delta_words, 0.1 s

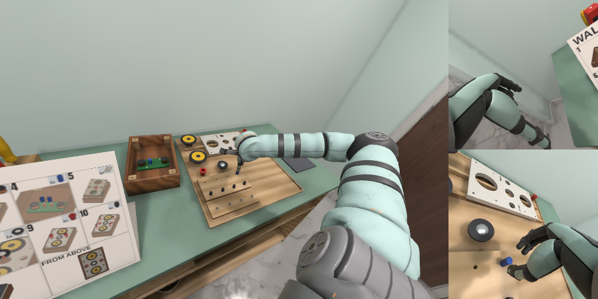R 138 449 474, 0 100 0, 31 0 95, 29, tips 13 19 104, 20 60 105, 5 60 105. L -581 210 -124, -11 99 8, 80 14 -58, 61, tips 13 11 103, 13 -89 104, 5 -37 63. Base. Head -43 29. Camera 527, 10 62 78, 99 -16 0

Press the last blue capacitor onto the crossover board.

R left 1 away 1 open 1t500500500i500499500m500500500 L right 0 open 1t500500500i501500500m501501500 B500500500 E501500
